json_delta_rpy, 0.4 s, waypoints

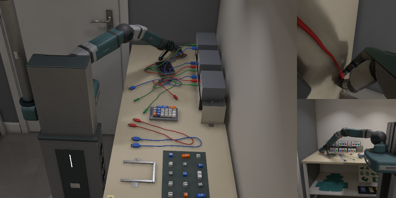R 705 -528 12, 11 -77 -63, 99 14 0, 5, tips 15 32 124, 16 60 126, 6 44 70. Base. Camera -1335 -425 1184, 80 4 -60, 6 -100 0

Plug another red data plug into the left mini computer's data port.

{"arm": {"position": {"x": 2.9, "y": 5.1, "z": 11.8}, "rotation": {"roll": 0.0, "pitch": 0.0, "yaw": 0.5}, "grip": 0.00, "thumb": {"thumb_x": 1.1, "thumb_y": 15.7, "thumb_z": -5.2}, "index": {"index_x": 2.1, "index_y": -15.6, "index_z": -6.3}, "middle": {"middle_x": 0.0, "middle_y": 0.1, "middle_z": -4.6}}}
